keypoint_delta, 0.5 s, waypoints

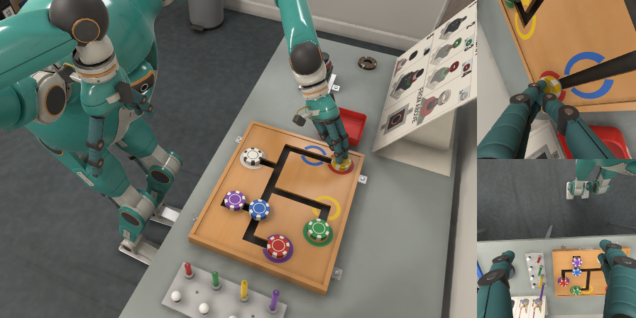R -203 521 459, 0 100 0, 38 0 92, 126, tips 0 -75 146, 12 74 147, -12 74 147. L 235 740 611, 35 82 -46, -49 58 65, 0, tips 0 -25 139, 12 -25 157, -12 -22 155. Camera 764, 0 79 62, 100 0 0

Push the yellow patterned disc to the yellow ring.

R500500500 L446505522t500493494i500504500m500511499
